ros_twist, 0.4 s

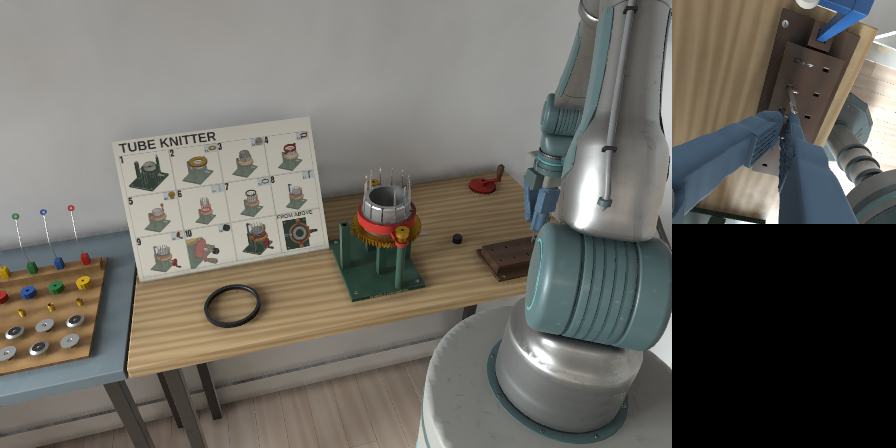R 495 -129 84, -2 0 -100, -96 -28 2, 4. Base. Camera -370 258 727, 80 4 -60, 4 -100 -3

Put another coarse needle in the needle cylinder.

twist: {linear: {x: 0.000, y: 0.001, z: 0.140}, angular: {x: 0.00, y: 0.00, z: 0.00}}
gripper: {position: 0.000}
cmd_vel: {linear: {x: 0.000, y: 0.000}, angular: {z: 0.000}}
